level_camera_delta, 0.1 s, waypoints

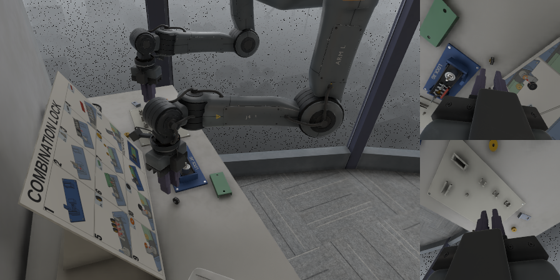R -214 506 930, 0 100 0, -96 0 29, 12. L -96 539 526, 0 100 0, -61 0 -79, 22. Base. Camera 595, 1 60 80, 100 -2 0

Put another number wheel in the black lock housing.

R501501500500500500500 L500508499 B500500500
